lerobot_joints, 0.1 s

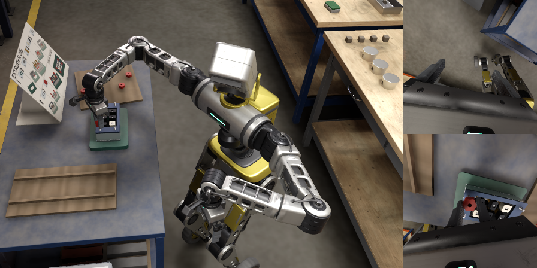R joints 99 86 -97 110 -89 92 -151, 360 -422 120, 0 0 -100, -10 -99 0, 29. L joints 105 63 -92 122 102 -96 41, 360 241 182, 1 1 -100, -32 -95 -1, 110. Torso joints 412. Base. Camera 909 744 1320, -49 -51 -71, -76 65 6
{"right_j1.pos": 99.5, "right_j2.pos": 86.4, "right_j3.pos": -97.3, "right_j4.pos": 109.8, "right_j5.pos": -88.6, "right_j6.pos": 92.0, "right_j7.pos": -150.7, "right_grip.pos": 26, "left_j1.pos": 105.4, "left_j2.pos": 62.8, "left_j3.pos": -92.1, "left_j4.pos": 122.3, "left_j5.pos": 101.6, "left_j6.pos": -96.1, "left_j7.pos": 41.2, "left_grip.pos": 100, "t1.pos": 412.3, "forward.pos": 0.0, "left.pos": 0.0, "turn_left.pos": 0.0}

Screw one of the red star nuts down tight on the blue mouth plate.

{"right_j1.pos": 99.0, "right_j2.pos": 85.9, "right_j3.pos": -97.6, "right_j4.pos": 109.5, "right_j5.pos": -88.9, "right_j6.pos": 91.3, "right_j7.pos": -150.9, "right_grip.pos": 17, "left_j1.pos": 105.4, "left_j2.pos": 62.8, "left_j3.pos": -92.1, "left_j4.pos": 122.3, "left_j5.pos": 101.7, "left_j6.pos": -96.0, "left_j7.pos": 41.2, "left_grip.pos": 100, "t1.pos": 412.3, "forward.pos": 0.0, "left.pos": 0.0, "turn_left.pos": 0.0}
